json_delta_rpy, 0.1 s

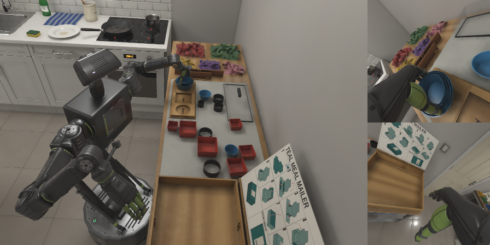R 433 -372 309, 0 0 -100, 100 0 0, 96, tips 15 -12 123, 21 106 124, 4 106 125, -13 107 122, -28 104 102. L 157 679 89, 2 1 -100, -10 -99 -1, 91, tips 16 6 125, 21 -100 126, 4 -99 126, -12 -95 122, -28 -95 107. Base. Camera 770 -729 1140, -28 67 -69, 90 43 5

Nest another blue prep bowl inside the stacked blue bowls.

{"left": {"position": {"x": 0.1, "y": -0.4, "z": 1.2}, "grip": 0.98, "thumb": {"thumb_x": -0.3, "thumb_y": 2.1, "thumb_z": -0.7}, "index": {"index_x": 0.1, "index_y": -2.8, "index_z": -1.0}, "middle": {"middle_x": -0.1, "middle_y": -3.1, "middle_z": 0.0}, "ring": {"ring_x": 0.0, "ring_y": -2.5, "ring_z": -0.4}, "little": {"little_x": 0.2, "little_y": -1.5, "little_z": -1.0}}}
